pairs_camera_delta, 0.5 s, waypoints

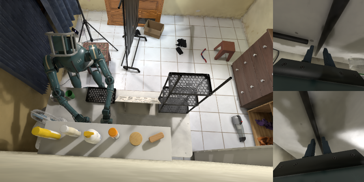R -454 357 1530, 28 55 79, 5 -83 56, 22. L -292 381 1526, -4 89 46, 100 4 1, 32. Base. Camera 1582, 2 -39 -92

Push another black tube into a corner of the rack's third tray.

R: position x=+0 y=+3 z=+6 rotation rx=-0.1 ry=+0.0 rz=+0.0 | L: position x=-1 y=+3 z=+7 rotation rx=+0.0 ry=+0.0 rz=-0.1 | base forward=+0 left=+0 turn_left=+0.0
